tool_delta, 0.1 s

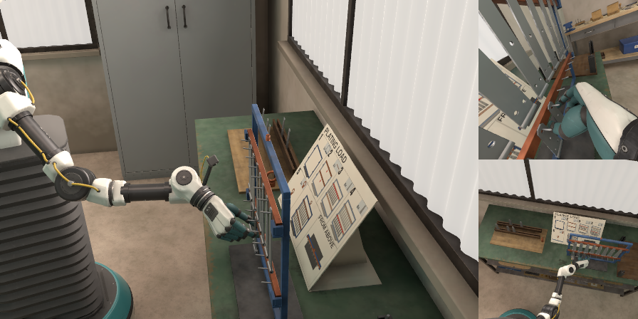R 16 775 1003, 83 55 8, 10 -1 -99, 19, tips 15 23 125, 15 70 126, 7 44 70, -10 41 62, -22 40 56. Base. Camera 1681, -2 49 87, 100 3 0

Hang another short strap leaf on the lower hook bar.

R499500499500500500499t500501499i499500499m500500502r500500502l500500502 B500500500
